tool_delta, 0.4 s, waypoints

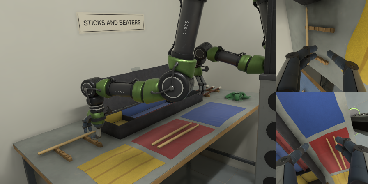R 304 312 1209, 1 100 0, 39 0 -92, 70, tips 0 -44 145, 12 43 146, -12 43 146. L -246 395 917, -41 80 44, 55 60 -58, 24, tips 0 21 146, 12 -20 146, -12 -20 146. Base. Camera 1295, -2 24 97, 100 8 0

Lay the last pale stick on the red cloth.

R500500500500500500501t500500500i500500500m500500500 L471454556506500500501t500500500i500500500m500500500 B500500500
